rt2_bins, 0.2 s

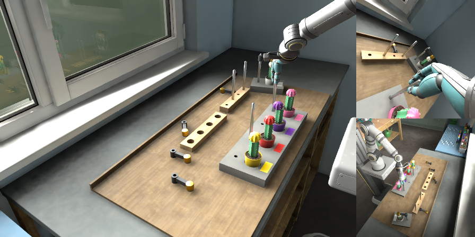R 439 -125 167, 0 0 -100, 50 -87 0, 2, tips 13 31 105, 20 48 106, 5 44 105. Base. Camera 149 877 615, 51 -69 -52, -82 -57 -5

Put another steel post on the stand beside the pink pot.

0 126 127 124 128 128 128 255 128 128 128 128 128 128 128 128 128 128 128 128
